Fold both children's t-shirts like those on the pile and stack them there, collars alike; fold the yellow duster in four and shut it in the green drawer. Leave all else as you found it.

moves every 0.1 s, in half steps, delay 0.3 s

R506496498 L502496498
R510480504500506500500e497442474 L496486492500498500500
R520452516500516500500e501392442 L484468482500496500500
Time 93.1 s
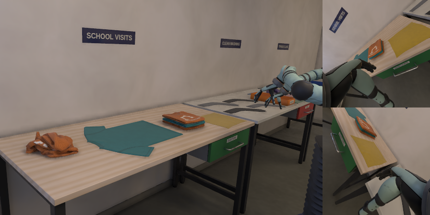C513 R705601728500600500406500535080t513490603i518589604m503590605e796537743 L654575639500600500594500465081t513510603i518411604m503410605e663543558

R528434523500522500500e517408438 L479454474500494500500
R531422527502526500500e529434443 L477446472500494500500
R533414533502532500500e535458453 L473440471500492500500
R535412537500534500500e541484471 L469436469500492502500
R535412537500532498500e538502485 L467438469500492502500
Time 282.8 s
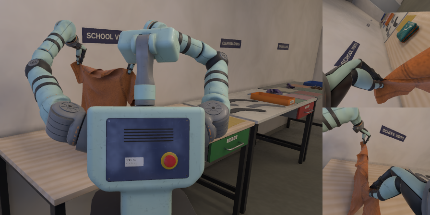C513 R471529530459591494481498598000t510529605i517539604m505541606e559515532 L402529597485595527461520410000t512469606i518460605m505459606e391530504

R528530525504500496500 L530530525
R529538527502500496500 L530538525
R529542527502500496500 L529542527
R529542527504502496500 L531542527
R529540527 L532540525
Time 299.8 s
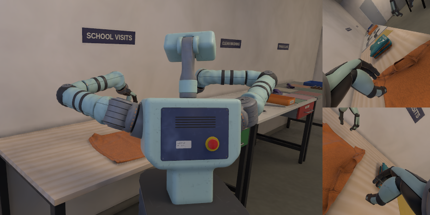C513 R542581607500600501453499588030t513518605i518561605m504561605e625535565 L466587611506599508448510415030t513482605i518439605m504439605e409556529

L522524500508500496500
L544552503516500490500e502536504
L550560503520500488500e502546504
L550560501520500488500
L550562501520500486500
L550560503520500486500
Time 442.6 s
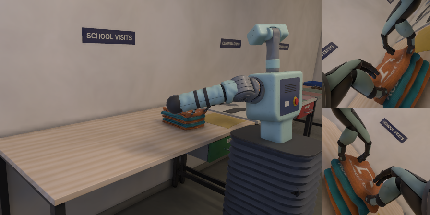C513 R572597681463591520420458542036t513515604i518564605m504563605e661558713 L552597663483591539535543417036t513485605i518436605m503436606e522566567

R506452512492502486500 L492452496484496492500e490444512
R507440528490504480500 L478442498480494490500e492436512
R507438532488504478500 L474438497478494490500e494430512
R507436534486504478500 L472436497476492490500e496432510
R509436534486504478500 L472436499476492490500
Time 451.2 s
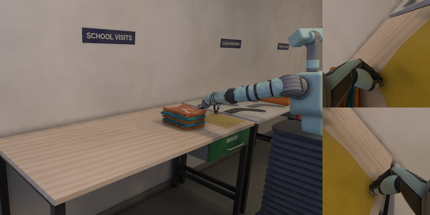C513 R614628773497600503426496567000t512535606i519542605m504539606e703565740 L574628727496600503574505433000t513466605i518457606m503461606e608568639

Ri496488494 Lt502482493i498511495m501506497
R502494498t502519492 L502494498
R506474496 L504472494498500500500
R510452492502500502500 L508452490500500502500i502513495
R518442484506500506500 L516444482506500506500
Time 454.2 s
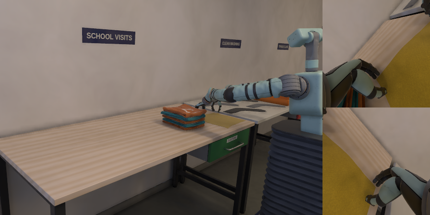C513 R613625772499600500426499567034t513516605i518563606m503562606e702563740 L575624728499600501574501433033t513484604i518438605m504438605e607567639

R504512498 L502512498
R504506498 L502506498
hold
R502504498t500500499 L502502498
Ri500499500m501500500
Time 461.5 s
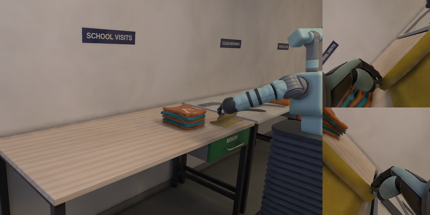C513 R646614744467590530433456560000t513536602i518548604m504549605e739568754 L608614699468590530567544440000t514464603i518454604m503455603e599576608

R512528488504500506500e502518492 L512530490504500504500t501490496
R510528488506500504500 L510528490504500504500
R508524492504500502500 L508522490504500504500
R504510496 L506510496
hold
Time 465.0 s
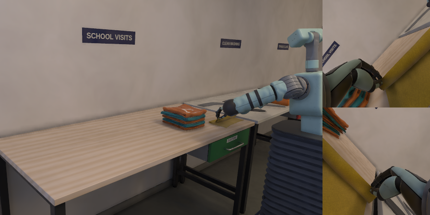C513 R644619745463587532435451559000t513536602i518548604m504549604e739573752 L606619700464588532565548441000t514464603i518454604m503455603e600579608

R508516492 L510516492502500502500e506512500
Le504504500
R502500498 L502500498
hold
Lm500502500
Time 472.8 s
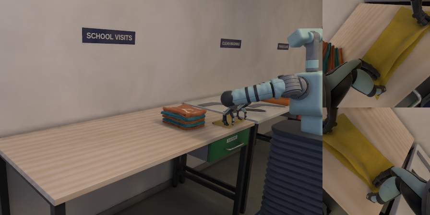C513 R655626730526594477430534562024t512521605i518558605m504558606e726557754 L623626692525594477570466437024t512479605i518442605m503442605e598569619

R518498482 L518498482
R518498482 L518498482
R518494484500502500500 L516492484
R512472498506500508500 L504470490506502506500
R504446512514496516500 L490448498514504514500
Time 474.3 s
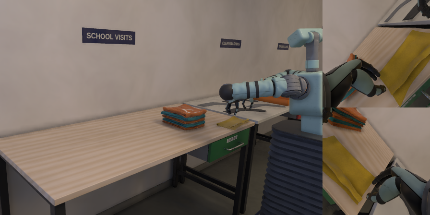C513 R661606730504600496422506563024t512521605i518558605m504558606e739547758 L623606687504600497571495430024t512479605i518443605m503442605e593558611

R486556508486488482500 L457464469504526506500
R486554508486488482500 L459466469504526504500
R494538504492492490500 L466470475502522502500
R502522500498498498500 L472472481502518502500
R504516498 L476474482500516500500
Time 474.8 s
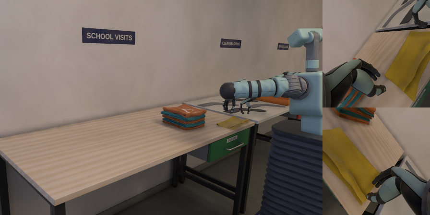C513 R658618732519597487419523555024t512521605i518558605m504558606e734553757 L614599681500600499556499417024t512479605i518443605m503442605e591554596

R504516498 L478476482500516500500
R504516496 L478476482500516500500
R504516496 L478476482500516500500
R508508492 L482478486500516500500
R512500488 L486482490500514500500
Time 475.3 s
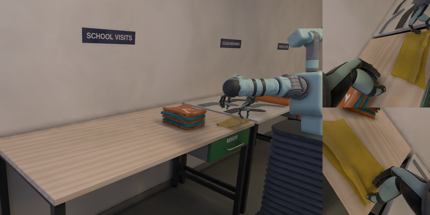C513 R658624732520597486419525554024t512521605i518558605m504558606e734556756 L606592676499600500542500409024t512479605i518443605m503442605e592547584

R514498488 L490484492500512500500
R514498488 L490484492500512500500
R514496488 L490484492500512500500
R512496486 L490484492500512500500
R512498486 L490484492500512500500
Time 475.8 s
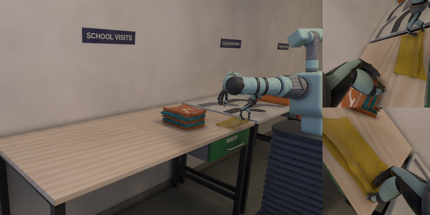C513 R661626730520597487419524554024t512521605i518558605m504558606e735558756 L602588673499600500529500404024t512479605i518443605m503442605e593544578

R514498486 L490484492500512500500
R514498488 L492484492500512500500
R512498488 L494486494500510500500
R512496486 L494488496500510500500
R512496486 L494490496500510500500
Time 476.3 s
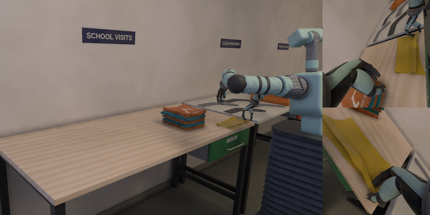C513 R664626726520597487419524554024t512521605i518558605m504558606e737558756 L599585671499600500518500402024t512479605i518443605m503442605e594542575

R512498486 L494490494500508500500
R514498488 L494488494500508500500
R514498486 L496488494500510500500
R510498484 L496490496500510500500
R500498482 L496492496500508500500
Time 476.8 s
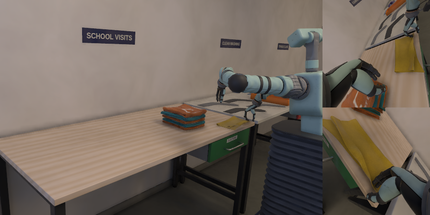C513 R667626723520597487419524554024t512521605i518558605m504558606e738558757 L596582670500600500508500400024t512479605i518443605m503442605e595540573

R488496478 L498492496500508500500
R484496476 L498492498500510500500
R484498476 L496494498500510500500
R483498474 L498494498500508500500
R484496476 L500494498500506500500
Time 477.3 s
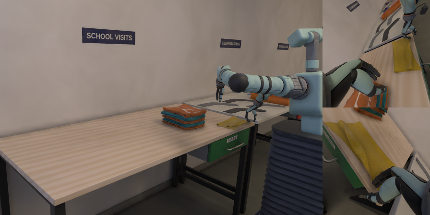C513 R666626717520597487419524554024t512521605i518558605m504558606e734559756 L595580669500600500499500400024t512479605i518443605m503442605e595540573

R492496486 L500494498500504502500
hold
hold
hold
hold
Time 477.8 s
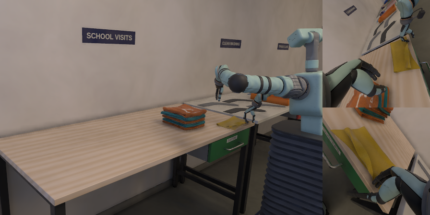C513 R662626713520597487419524554024t512521605i518557605m504558606e728561754 L594580669499600500494500400024t512479605i518443605m503442605e595540573

hold
R488498496
R476496494
R472496491
R472496489500498500500
R476496486
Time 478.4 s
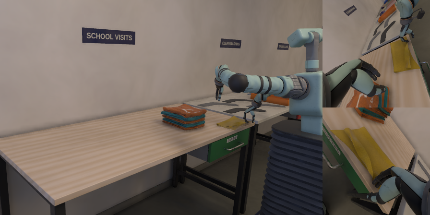C513 R661626712520597487419524554024t512521605i518557605m504558606e727561754 L594580669499600500494500400024t512479605i518443605m503442605e595540573

R480496482e470498487
R480496478
R480498478
R482498478
R482498478
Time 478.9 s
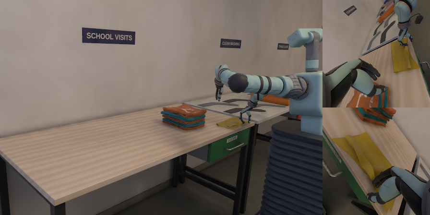C513 R653625708521597487419525553024t512521605i518557605m504558606e717561750 L594579669499600500494500400024t512479605i518443605m503442605e595540573

R480498478
R480496478
R482496478
R482498478
R482498476
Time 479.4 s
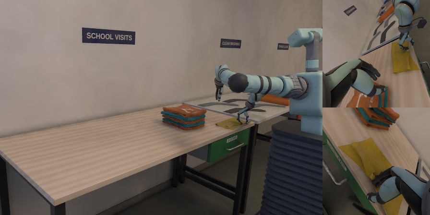C513 R648626703521597487419525553024t512521605i518557605m504558606e711562747 L594580669499600500494500400024t512479605i518443605m503442605e595540573

R482496478
R484496478
R482496478
R482496476
R482498476
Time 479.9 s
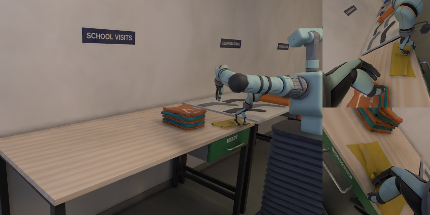C513 R642626696521597487419525553024t512521605i518557605m504558606e704563742 L594580669499600500494500400024t512479605i518443605m503442605e595540573

R484498476
R485496474
R485496474
R485498474
R485498474
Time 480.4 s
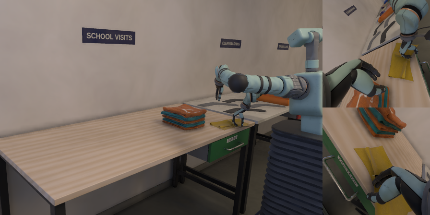C513 R636626689521597487419525553024t512521605i518557605m504558606e697563735 L594580669499600500494500400024t512479605i518443605m503442605e595540573

R487496474
R497496474
R504496476
R508496478
R508498476
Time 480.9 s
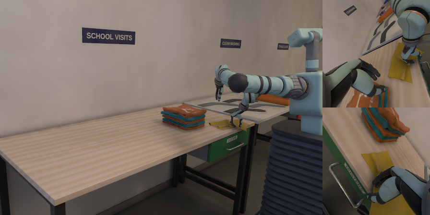C513 R631625681521597487419525553024t512521605i518557605m504558606e691564729 L594580669499600500494500400024t512479605i518443605m503442605e595540573

R508498476
R508492480
R512470504502494506500
R515448532506486512500
R515440544508482516500
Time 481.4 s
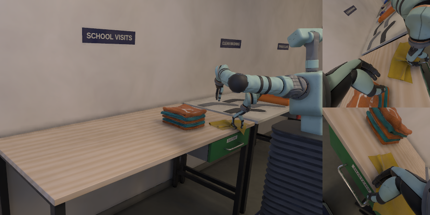C513 R633625675521597487419525553024t512521605i518558605m504558606e689563726 L594580669499600500494500400024t512479605i518443605m503442605e595540573

R515438544508482516500
R515438542508484514500
R513444540508484512500
R510464524506490508500
hold
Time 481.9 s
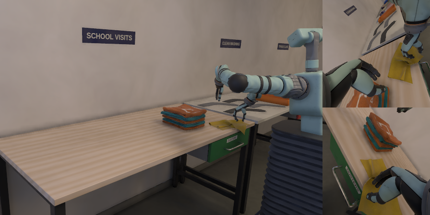C513 R635613683510599494411512544024t512521605i518558605m504558606e696557736 L594580669499600500494500400024t512479605i518443605m503442605e595540573

hold
R502498500
hold
hold
R504498502
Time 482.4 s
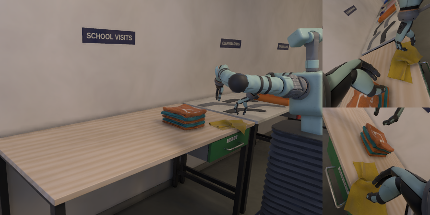C513 R637606689504600498407505537024t512521605i518558605m504558606e701553741 L594580669499600500494500400024t512479605i518443605m503442605e595540573

hold
hold
hold
B497501500
B487506499
B473512498
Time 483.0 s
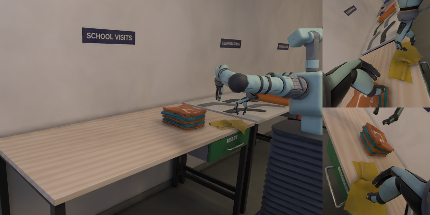C513 R637606689505600498407505537024t512521605i518558605m504558606e701553742 L594580669499600500494500400024t512479605i518443605m503442605e595540573

B461517497
B453521497
B450523497
B451522497
R498502508 B456520497
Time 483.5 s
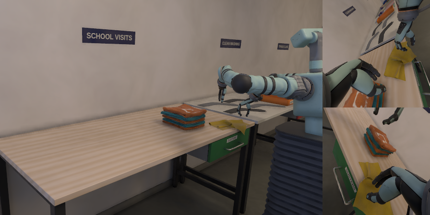C513 R643606677504600498408505538024t512521605i518558605m504558606e708552725 L600580657499600500493500400024t512479605i518443605m503442605e602539556

B466515498
B478509499
hold
hold
hold
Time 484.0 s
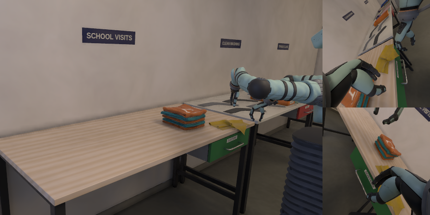C513 R653605652504600499408505539024t512521605i518558605m504558606e719553704 L610579633499600501492500400024t512479605i518443605m503442605e609540538

hold
hold
hold
hold
hold
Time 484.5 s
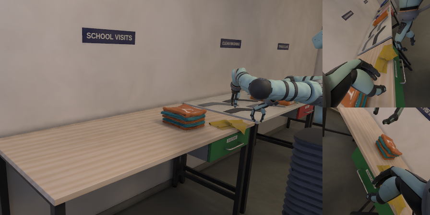C513 R653606653505600498408505539024t512521605i518558605m504558606e718553704 L610580634500600500492500400024t512479605i518443605m503442605e609540537

R502500504500500502500t500501500m500499500 L502500506500498500500t500499500
R508506510506502514500t500495500i500505500m500505500 L500506524500492500500t500504500i500496500m500496500
R514512518512504524500t500489500i500511500m500511500 L497512544500486500500
R518514522513504528500t500484500i500515500m500516500 L499514554500482500500
R518516522515504530500t500484500i500516500m500516500 L497516556500480500500
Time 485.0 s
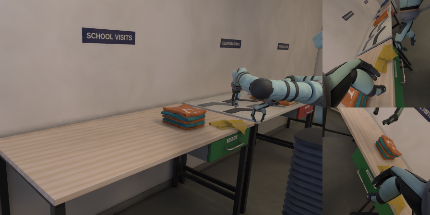C513 R653606653504600498408504539024t512521605i518558605m504558606e719553704 L610580633499600500493500400024t512479605i518443605m503442605e609540537

R516516522515504532500 L497516554500480502500
R516518522515504530500 L497516554500480502500
R516518520513504530500 L497516554502482500500
R516518520513504530500e528534503 L497518554502482500500
R518518522515504530500e526532501 L497516554502480502500
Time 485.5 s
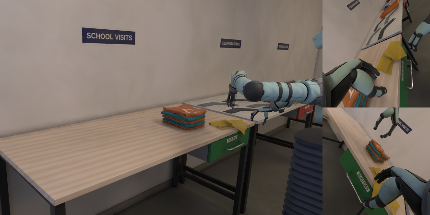C513 R656610659477597511412475541060t512504605i518576606m504576606e726562707 L609585647500600499509499400032t512483605i518439605m503438605e606545551

R516520522515504530500e526534499 L495518552500480502500
R512524518515504530500e522536492 L497520542500486502500
R510528516515504528500e516538488 L499524532502490502500
R508530512515504528500e512538486 L499526526502490502500
R508530512515504528500e510538482 L500528524502492500500
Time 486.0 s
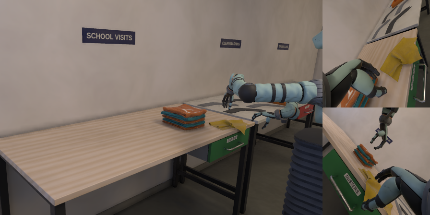C513 R659616666452584525425446538064t512501605i518578605m504578606e735573708 L607591662501600499527499404032t512483605i518439605m503438605e606550566

R508530514515506526500e510538480 L500526524500492500500
R508532516515506526500 L500526524500490502500
R508532516517504526500 L499526526502492502500
R508530514517504526500e523550472 L499526526500492500500
R508530514515504526500e529554467 L500526524500492500500
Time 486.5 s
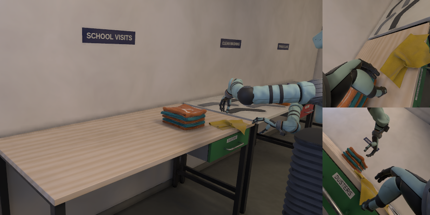C513 R660624670433563539445423531064t512501605i518578605m504578606e739584703 L606599670501600499536499407032t512483605i518439605m503438605e608555575

R508532514515504528500e525552460 L500526524502492502500
R506532514515504528500e521550456 L500526524502490502500
R506530514514502524500e517546456 L500524522500492500500
R506518508510502514500 L502512514500496500500
hold
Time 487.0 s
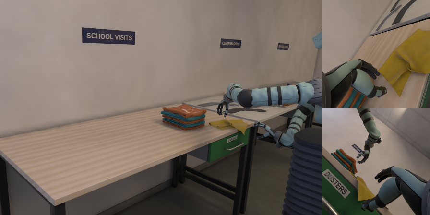C513 R661634676421534551471406518064t512501605i518578605m504578606e746600692 L605608678500600500544500410032t512483605i518439605m503438605e611561584

hold
hold
hold
hold
R500496498
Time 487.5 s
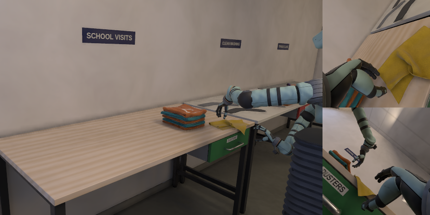C513 R662637677419524553480403513064t512501605i518578605m504578606e747604688 L605611681500600500547500412032t512483605i518439605m503438605e612562586

hold
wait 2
R484498510 L500518502500498500500
R470500521502500502500e486504490 L500540506
R466500523e484504488 L500548506502498502500
R466498523500500502500 L500544506502496502500
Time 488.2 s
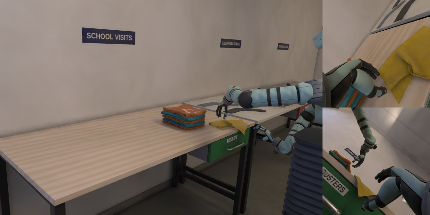C513 R662637677419524553480403513064t512501605i518578605m504578606e747604688 L605611681500600500547500412032t512483605i518439605m503438605e612562586

R470498521 L500530502
R474496517 L502518500
R476496518 L504514498
R476496518 L502512498
R476496518 L502512500
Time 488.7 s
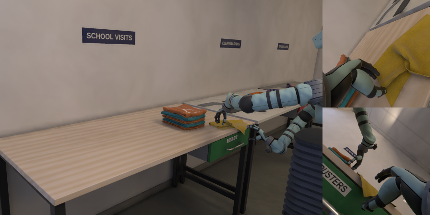C513 R651637684419522554482402512064t512501605i518578605m504578606e741603686 L604623683500600500549500413032t512483605i518439605m503438605e615569588

R478496518 L502510498
R488496510 L502504498
hold
hold
hold
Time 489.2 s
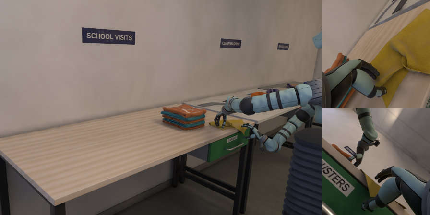C513 R645637689419522554482402512064t512501605i518578605m504578606e736602684 L604627683500600500549500413032t512483605i518439605m503438605e616571589

R502494498t500503500i500495500m500495500 Lt500493500i500505500m500505500
R502490498
R504488496 Lt500493500i500505500m500505500
R504488496t500503500i500495500m500495500 Lt500494500i500505500m500505500
R504490496m500495500 Lt500495500i500505500m500505500
R504492498t500503500i500495500m500495500 Lt500495500i500505500m500505500
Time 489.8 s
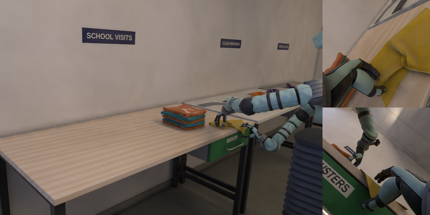C513 R645636689419522554481403513058t512503605i518574605m504574606e737602685 L604627683500600500549500413023t512478605i518443605m503442605e616571589

R506494496t500503500i500495500m500495500 Lt500494500i500505500m500505500
Rt500503500i500495500m500494500 Lt500494500i500505500m500505500
R504496496t500503500i500495500m500494500 Lt500494500i500505500m500506500
Rt500503500i500495500m500494500 Lt500494500i500506500m500506500
R504498498t500503500i500495500m500494500 Lt500494500i500506500m500506500
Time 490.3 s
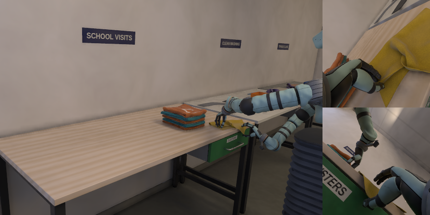C513 R645635688419522554481403513049t513506605i518568605m504568606e738602686 L604627683500600500549500413010t513471605i518449605m503449605e616571589

R504500498t500504500i500495500m500494500 Lt500493499i500506499m500506499
R502500498t500504500i500494500m500494500 Li500508498m500506499
R500500498t500505500i500494500m500494500 Lt501490498i500505499m501502499
R502500498t500505500i500494500m500494500 Lt501484495i499509497m501504498
R502500500t500506500i500494500m500494500 Lt502477492i498513495m501506497
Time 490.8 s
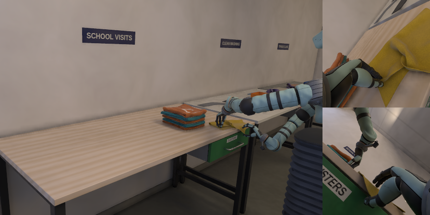C513 R646635687419522554482403512036t513511605i518560605m504559606e738602686 L604627683500600500549500413000t512466606i518454606m503456606e616571589

Rt500506500i500494500m500494500 Lt502475491i498514494m500507496
Rt500507500i500494500m500494500
Rt500507500i500494500m500494500
Rt500507499i500494499m500494499
Rt500507499i500494499m500494499
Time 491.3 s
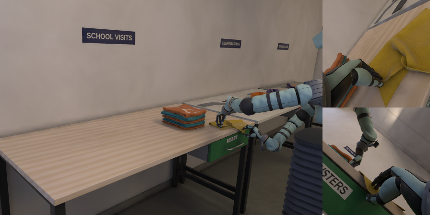C513 R646636687419522554482403512018t513519605i518551606m504549606e738602686 L605627683500600500549500413000t512466606i517456606m503458606e616571589

Rt500506499i500494499m500494499
Rm500495500 Lm502506497
Rt500504500i500496499
Rt500504500i500497499
Ri500497499
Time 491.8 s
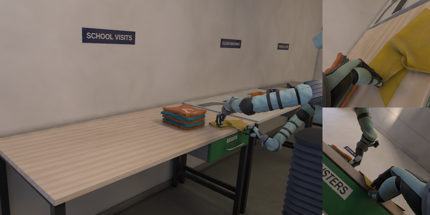C513 R646636687419522554482403512000t513528604i518542605m504540605e738602686 L605627683500600500549500413000t512466606i517456606m502458605e616571589

Rt500506500
Rt500506500
hold
Rt500508497m500496498
Rt501515495i498492497m500494497
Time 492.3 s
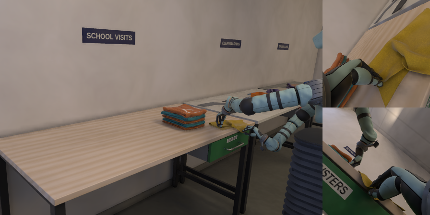C513 R646636687419522554482403512000t513530605i518541605m504539606e738602686 L604627683500600500549500413000t512466606i517456606m504458606e616571589

Rt502519492i498489495m501492495
Rm501493496
Ri500489495
hold
R502492498500500498500e494492508 L502496498
